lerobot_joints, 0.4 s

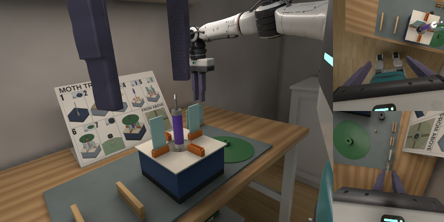R joints 108 58 -121 40 -72 86 -91, 502 -624 142, 2 -1 -100, 94 -34 3, 24. L joints 124 8 -82 96 -55 97 -86, 303 -35 328, 0 0 -100, 0 -100 0, 128. Torso joints 338. Camera 169 149 364, 52 -80 -30, -85 -52 -10
{"right_j1.pos": 108.0, "right_j2.pos": 58.1, "right_j3.pos": -121.1, "right_j4.pos": 40.0, "right_j5.pos": -72.0, "right_j6.pos": 85.8, "right_j7.pos": -91.2, "right_grip.pos": 19, "left_j1.pos": 123.8, "left_j2.pos": 7.5, "left_j3.pos": -81.8, "left_j4.pos": 96.4, "left_j5.pos": -55.0, "left_j6.pos": 97.3, "left_j7.pos": -86.2, "left_grip.pos": 100, "t1.pos": 338.2}

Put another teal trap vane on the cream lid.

{"right_j1.pos": 107.1, "right_j2.pos": 60.2, "right_j3.pos": -120.9, "right_j4.pos": 43.5, "right_j5.pos": -72.5, "right_j6.pos": 82.7, "right_j7.pos": -89.7, "right_grip.pos": 19, "left_j1.pos": 123.8, "left_j2.pos": 7.5, "left_j3.pos": -81.8, "left_j4.pos": 96.4, "left_j5.pos": -55.0, "left_j6.pos": 97.3, "left_j7.pos": -86.2, "left_grip.pos": 100, "t1.pos": 338.1}
